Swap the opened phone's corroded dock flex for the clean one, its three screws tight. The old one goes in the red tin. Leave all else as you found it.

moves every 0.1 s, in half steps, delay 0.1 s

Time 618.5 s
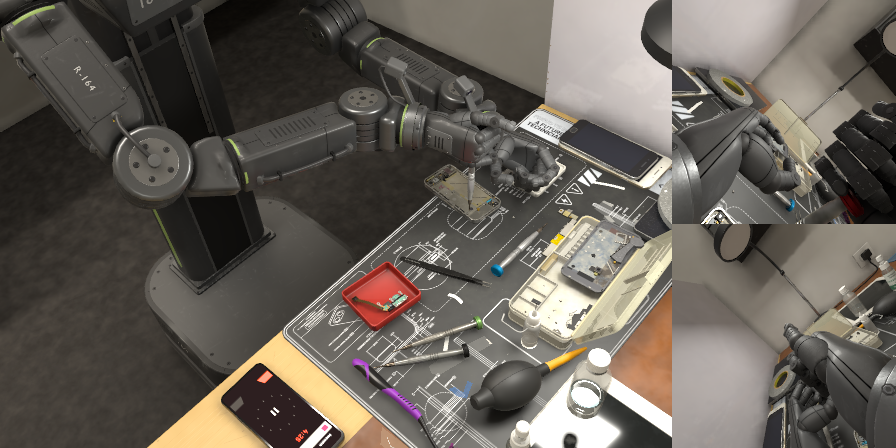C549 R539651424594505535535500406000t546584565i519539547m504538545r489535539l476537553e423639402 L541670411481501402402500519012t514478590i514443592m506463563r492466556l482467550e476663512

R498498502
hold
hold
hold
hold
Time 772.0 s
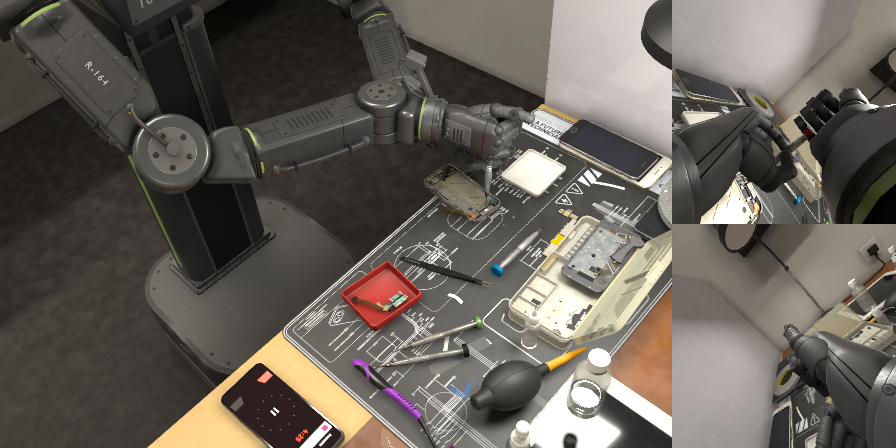C549 R545651427594505535535500406000t546584565i519539547m504538545r489535539l476537553e428640408 L532670420509500400400500491000t515471590i516455591m506463553r491465548l482465543e489657532

L500500498500544498500t500494498m500499500r500499499
L498500498502544500500
L498500498502544500500
L498500498502544500500
L498500498500544500500
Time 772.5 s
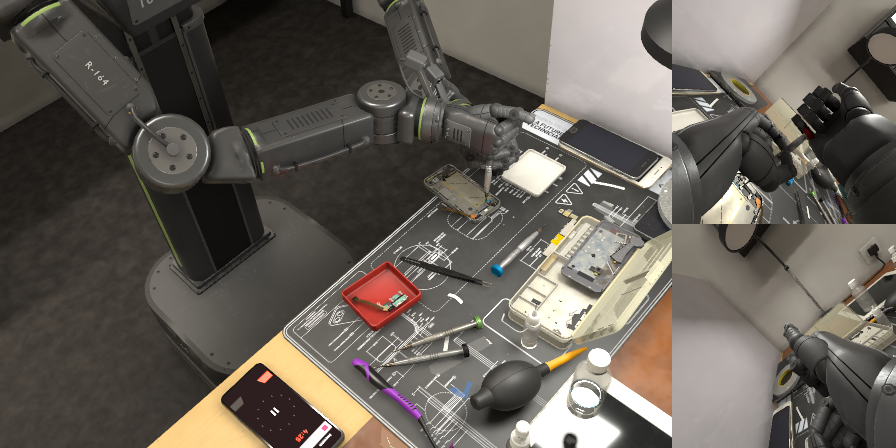C549 R545651427594505535535500406000t546584565i519539547m504538545r489535539l476537553e428640408 L531670419478499402402501522000t515470590i516455591m506462553r492464547l482465543e502649535

L498500498500544500500
L498500498502544500500
L498500498502544500500
L498500498502544500500
L498500498500544502500
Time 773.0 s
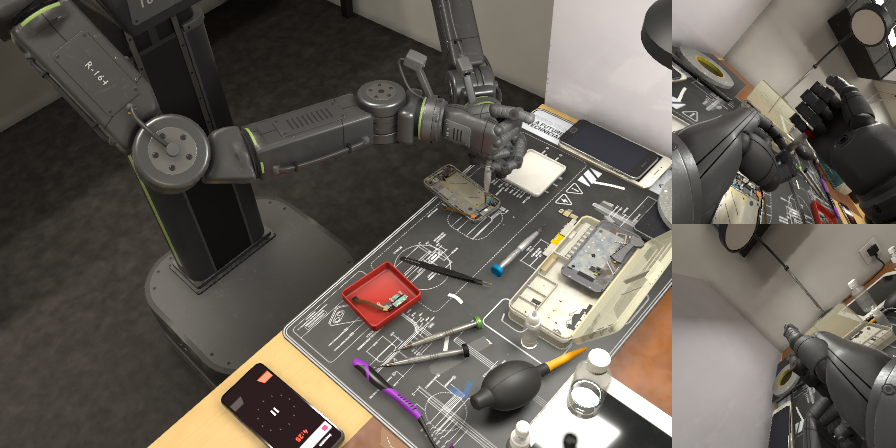C549 R545651427594505535535500406000t546584565i519539547m504538545r489535539l476537553e428640408 L531670420446500416416501554000t515470590i516455591m506462553r492464547l482465543e521632529

L498500498502542502500
L496500498502532500500
hold
L496498498
hold
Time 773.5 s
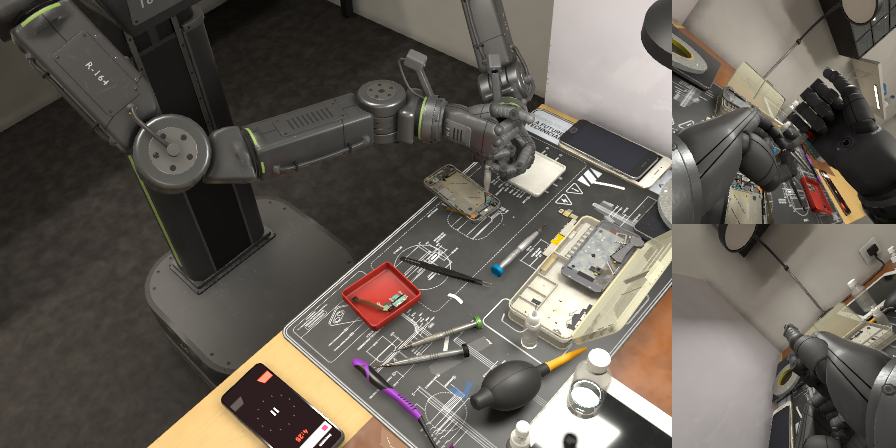C549 R545651427594505535535500406000t546584565i519539547m504538545r489535539l476537553e428640408 L530670420428500430430500572000t515470590i516454592m506462553r492464547l482465543e525627522

hold
hold
hold
Lt500498499i501504498
Lt500501500i500501500
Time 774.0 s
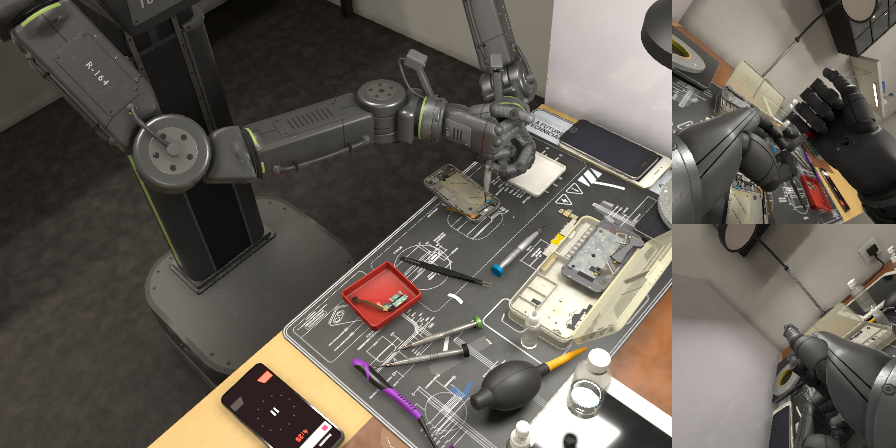C549 R545651427594505534535500406000t546584565i519539547m504538545r489535539l476537553e428640408 L530670420428501431431500572000t515470590i516454592m506462553r492464547l482465543e525627522

Li500499500
Lt500502500i500498500
Lt500502500i500498500
Lt500503500i500497500
L496496500t499507500i498490499m500501503r500500502l500501503
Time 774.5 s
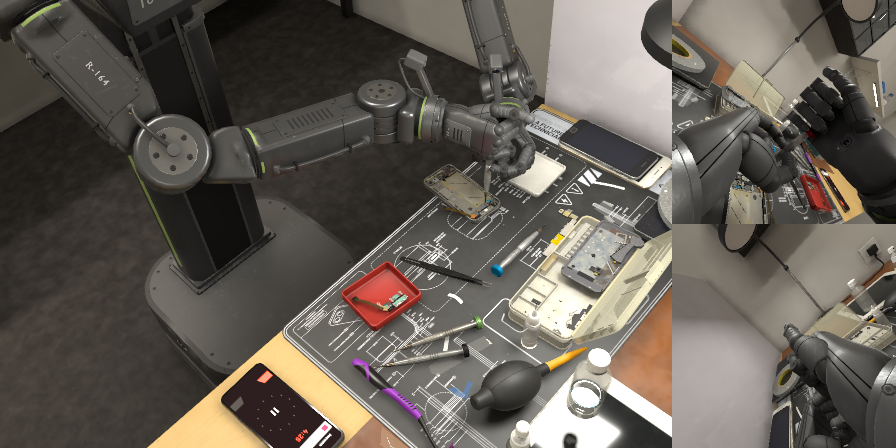C549 R545651427594505534535500406000t546584565i519539547m504538545r489535539l476537553e428640408 L530670420428500431431500572002t515472590i516452592m506462553r492464547l482465543e525627522

Lt499505500m500502506r500501503
Li499494500m500502506r500502506l501502505
Lm500500506r500500504l500500503
Lt500501501r500500502l500500503
Lr500500502l500500501
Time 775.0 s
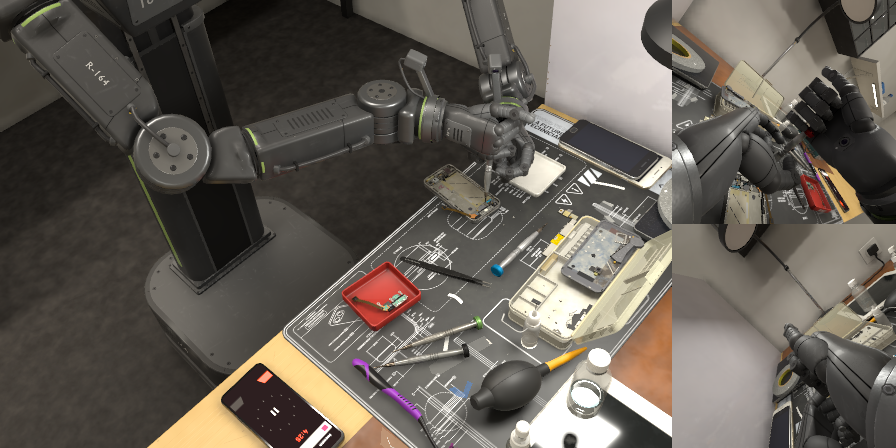C549 R545651427594505535535500406000t546584565i519539547m504538545r489535539l476537553e428640408 L530670420428500431431500572011t514477590i514443592m506464560r492465552l482466547e525627522

Lm500500501r500500502l500500501
Ll500500501
R498496500 L503496506500492500500r500500502
R498494500 L510494517500480500500
R496492500 L519492524500468500500m500500501
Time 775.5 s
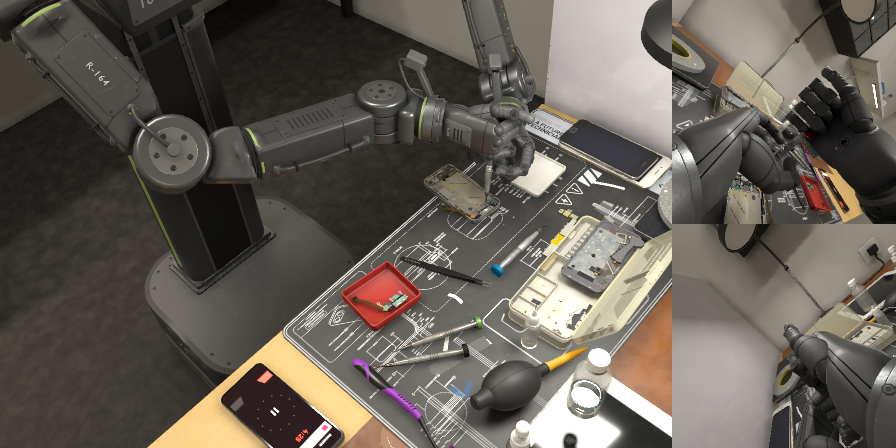C549 R545651427594505535535500406000t546584565i519539547m504538545r489535539l476537553e428640408 L530670420429500430430500571012t515478591i514443592m506463562r492465554l481466549e525627523

L523494526500462500500r500501501
L530496515500460500500
L538498502500458500500l501501501
L545500489500458500500
L544500481498458500500
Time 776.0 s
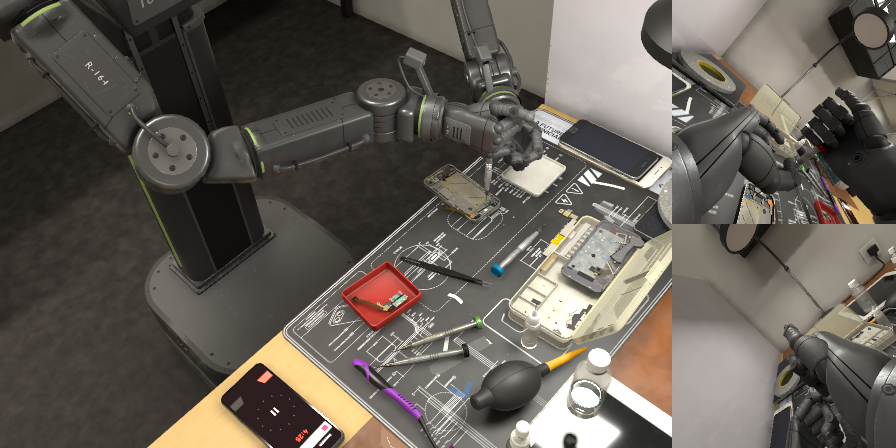C549 R545650427594505535535500406000t546584565i519539547m504538545r489535539l476537553e427640408 L537669423449500414414500551012t514478591i514443592m506463563r492466556l482466549e521631532

R498498500 L533500474498458500500e454558487
L516498468500458500500
L501500460500464500500
L491504453
L487506455
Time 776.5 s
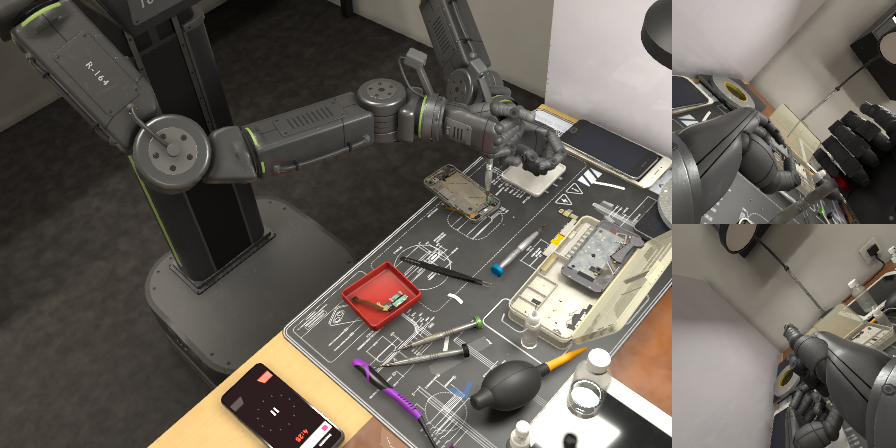C549 R545651427594505535535500406000t546584565i519539547m504538545r489535539l476537553e428640408 L544669417476500403403500524012t514478591i514443592m506463563r492467556l482467550e511643530

hold
L494500487
hold
hold
hold
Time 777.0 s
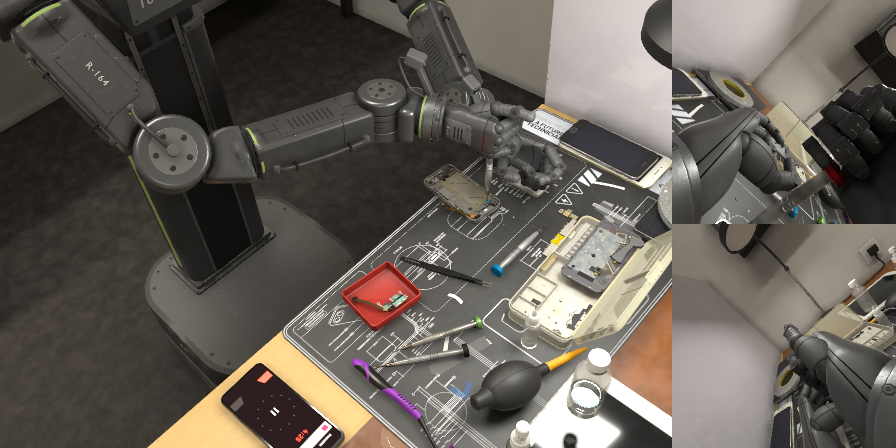C549 R545650427594505535535500406000t546584565i519539547m504538545r489535539l476537553e428640408 L543670411481500402402500519012t514478591i514443592m506463563r492467556l482467550e507648525

hold
hold
hold
hold
hold
hold
R496500498
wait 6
R496498500
hold
hold
hold
hold
hold
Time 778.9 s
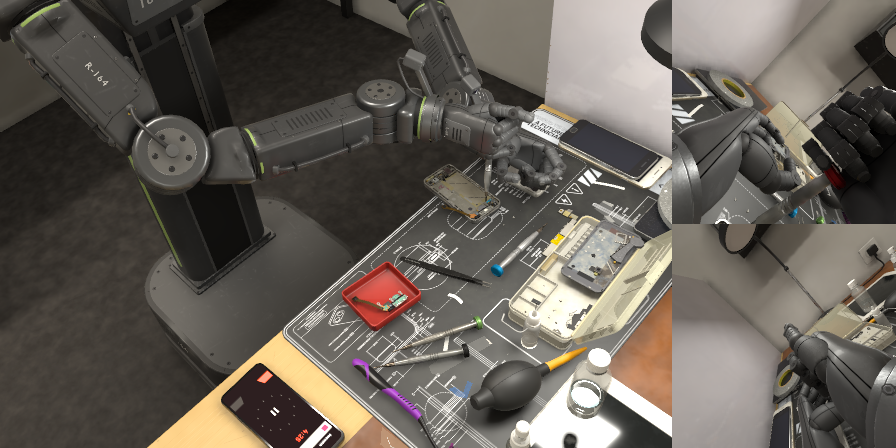C549 R545651427594505535535500406000t546584565i519539547m504538545r489535539l476537553e427640408 L543670411481500402402500519012t514478591i514443592m506463563r492467556l482467550e507648525

hold
hold
hold
R498500500 L498500500
hold
R498502500 L498500500
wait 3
R496496500
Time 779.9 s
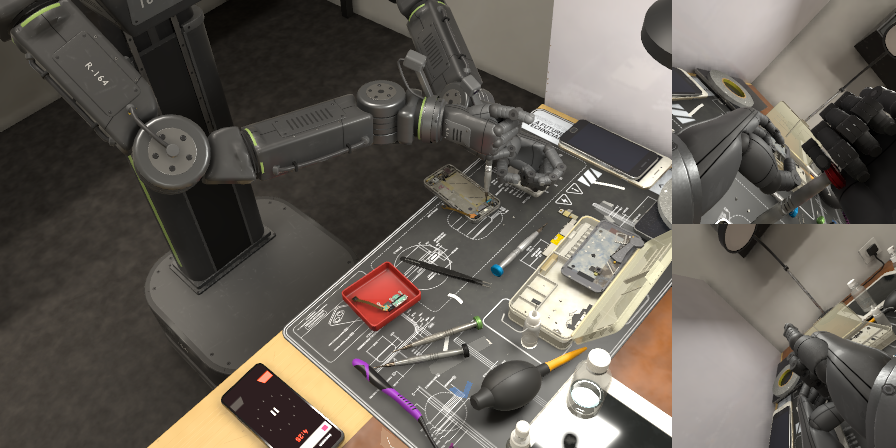C549 R545651427594505535535500406000t546584565i519539547m504538545r489535539l476537553e427640408 L543670411481500402402500519012t514478591i514443592m506463563r492467556l482467550e507648525

hold
R496494498
hold
L496498500
R498498500
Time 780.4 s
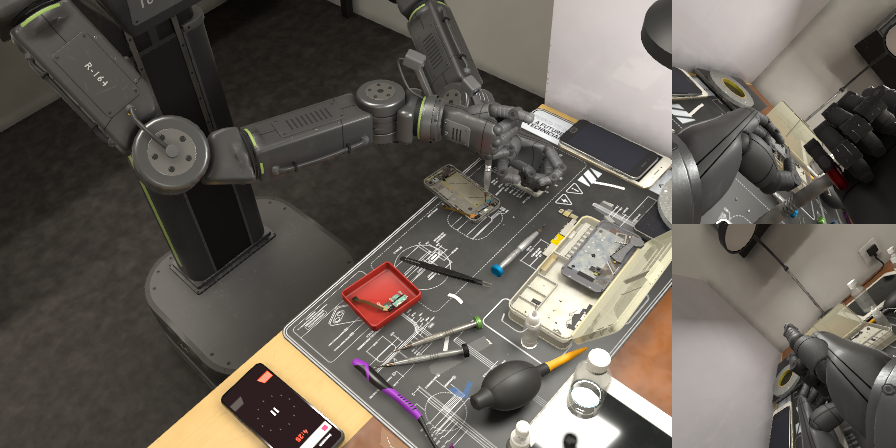C549 R545651427594505535535500406000t546584565i519539547m504538545r489535539l476537553e427640408 L543670411481500402402500519012t514478591i514443592m506463563r492467556l482467550e507648525

hold
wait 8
R496500500
R496502500
hold
hold
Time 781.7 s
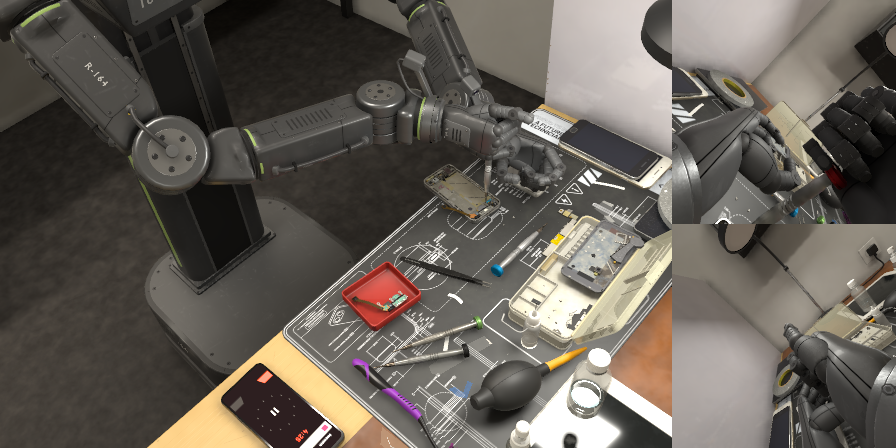C549 R545651427594505535535500406000t546584565i519539547m504538545r489535539l476537553e427640408 L543670411481500402402500519012t514478591i514443592m506463563r492467556l482467550e507648525

hold
hold
hold
hold
hold
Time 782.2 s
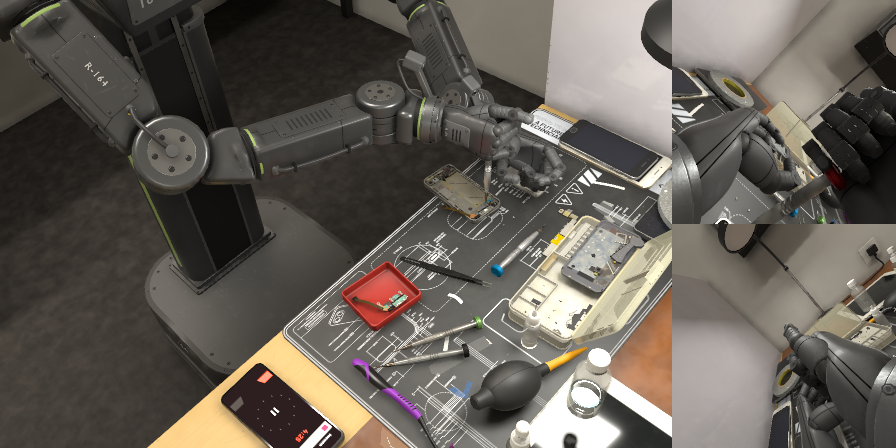C549 R545651427594505535535500406000t546584565i519539547m504538545r489535539l476537553e427640408 L543670411481500402402500519012t514478591i514443592m506463563r492467556l482467550e507648525

hold
hold
hold
hold
hold
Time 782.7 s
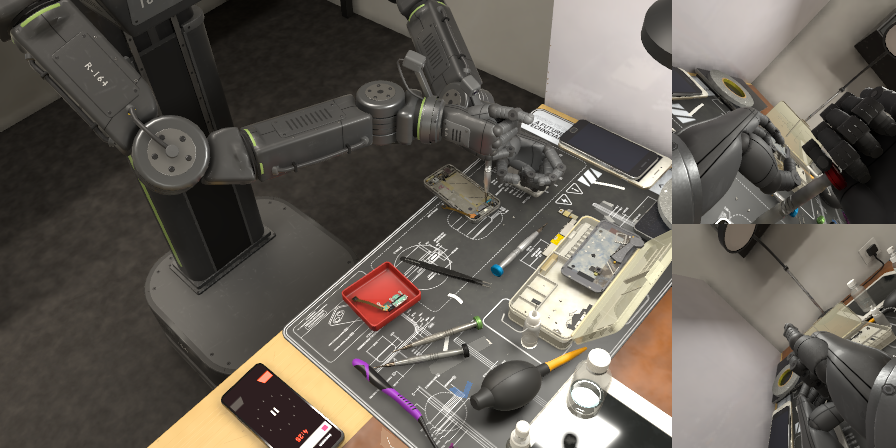C549 R545651427594505535535500406000t546584565i519539547m504538545r489535539l476537553e427640408 L543670411481500402402500519012t514478591i514443592m506463563r492467556l482467550e507648525

hold
hold
hold
hold
hold
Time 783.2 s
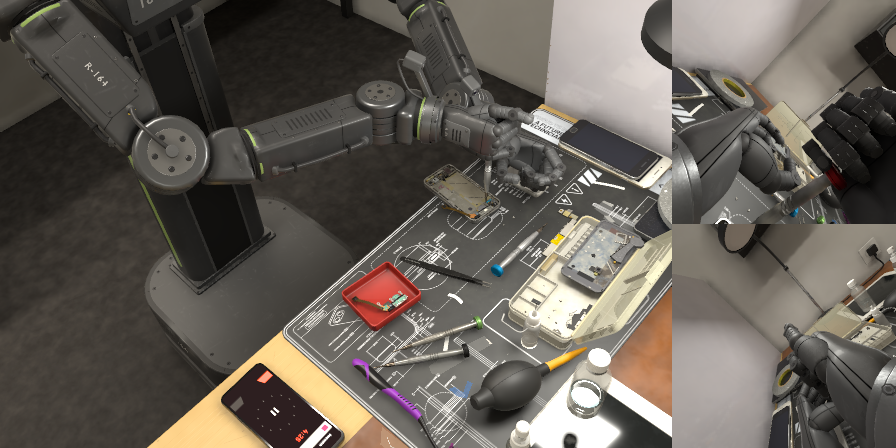C549 R545651427594505535535500406000t546584565i519539547m504538545r489535539l476537553e427640408 L543670411481500402402500519012t514478591i514443592m506463563r492467556l482467550e507648525

hold
hold
hold
hold
hold
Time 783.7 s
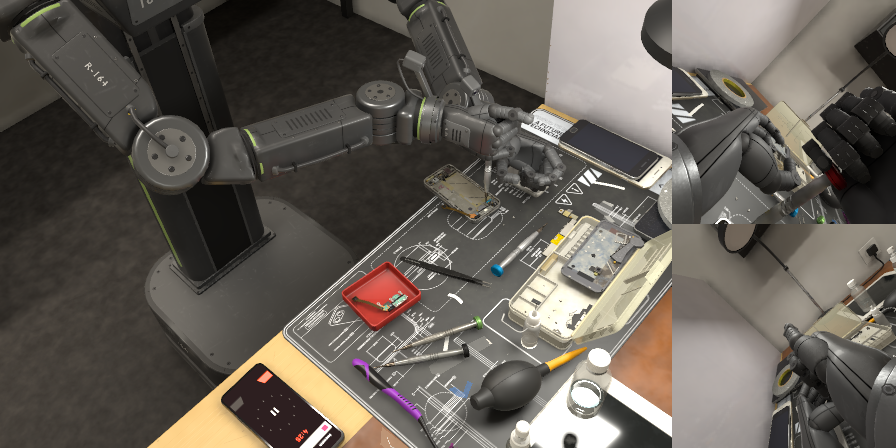C549 R545651427594505535535500406000t546584565i519539547m504538545r489535539l476537553e427640408 L543670411481500402402500519012t514478591i514443592m506463563r492467556l482467550e507648525

hold
hold
hold
hold
hold
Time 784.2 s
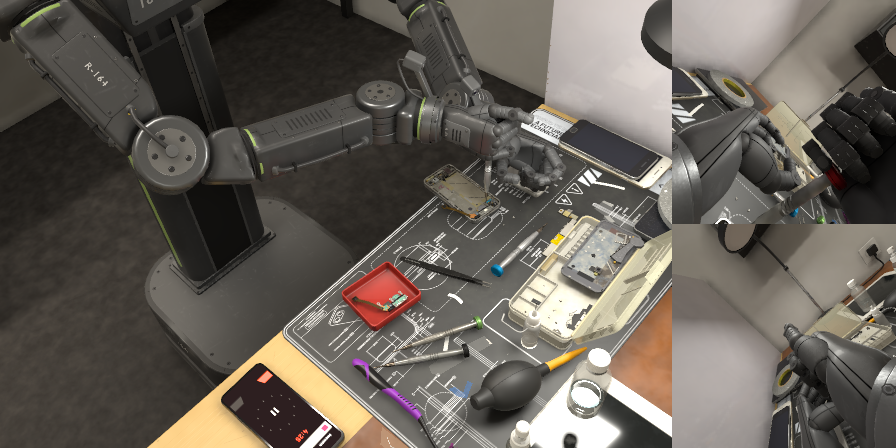C549 R545651427594505535535500406000t546584565i519539547m504538545r489535539l476537553e427640408 L543670411481500402402500519012t514478591i514443592m506463563r492467556l482467550e507648525

hold
hold
hold
hold
hold
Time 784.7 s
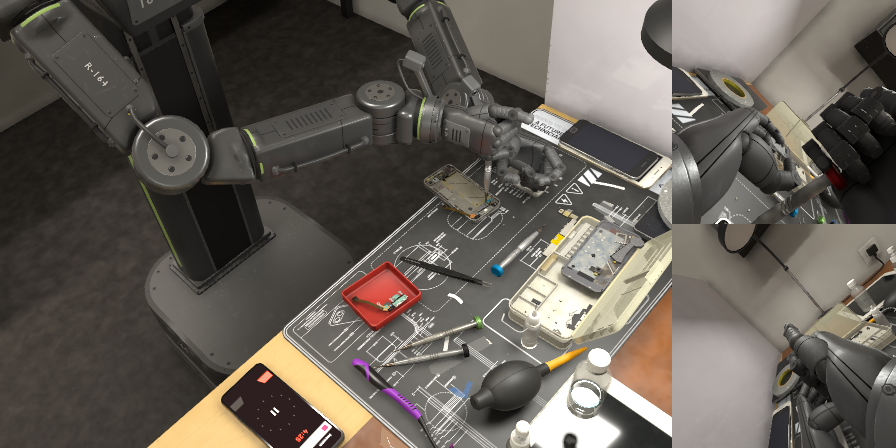C549 R545651427594505535535500406000t546584565i519539547m504538545r489535539l476537553e427640408 L543670411481500402402500519012t514478591i514443592m506463563r492467556l482467550e507648525

hold
hold
hold
hold
hold
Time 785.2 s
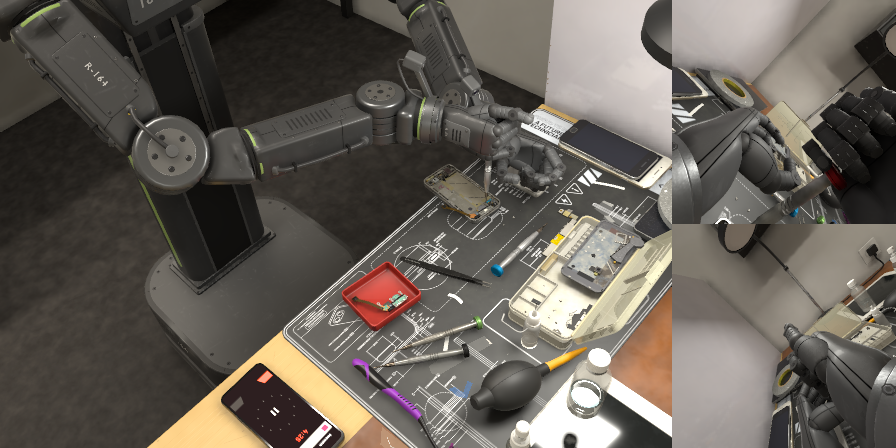C549 R545651427594505535535500406000t546584565i519539547m504538545r489535539l476537553e427640408 L543670411481500402402500519012t514478591i514443592m506463563r492467556l482467550e507648525

hold
hold
hold
hold
hold
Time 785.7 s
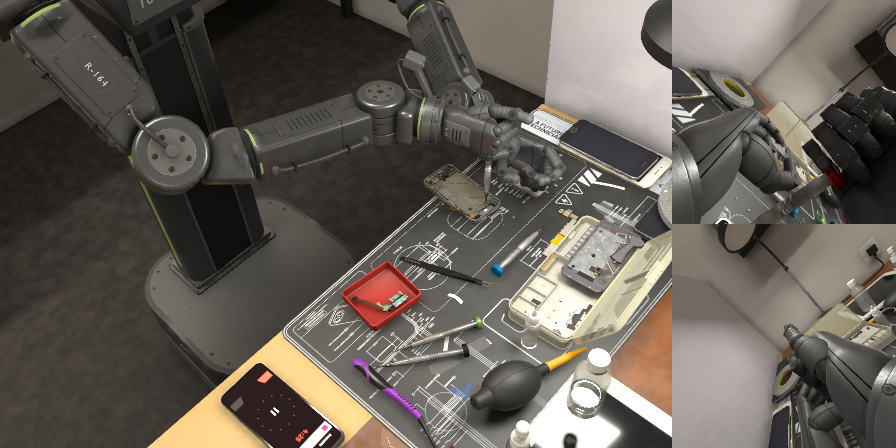C549 R545651427594505535535500406000t546584565i519539547m504538545r489535539l476537553e427640408 L543670411481500402402500519012t514478591i514443592m506463563r492467556l482467550e507648525

hold
hold
hold
hold
hold
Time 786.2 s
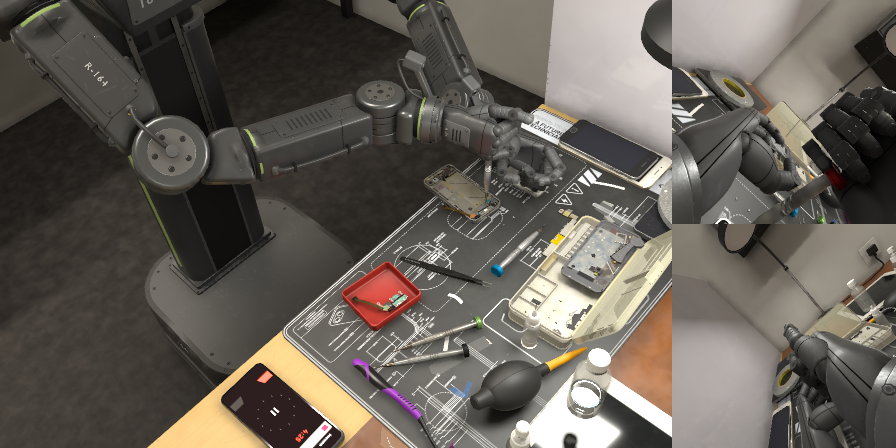C549 R545651427594505535535500406000t546584565i519539547m504538545r489535539l476537553e427640408 L543670411481500402402500519012t514478591i514443592m506463563r492467556l482467550e507648525

hold
hold
hold
hold
hold
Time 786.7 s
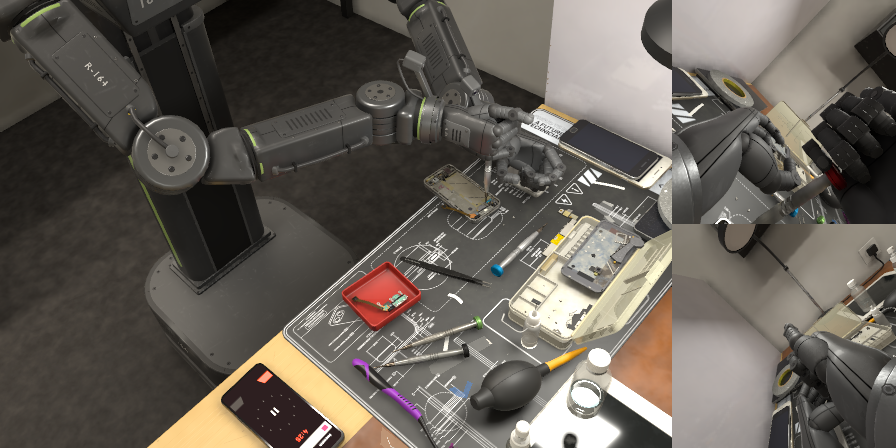C549 R545651427594505535535500406000t546584565i519539547m504538545r489535539l476537553e427640408 L543670411481500402402500519012t514478591i514443592m506463563r492467556l482467550e507648525

hold
hold
hold
hold
hold
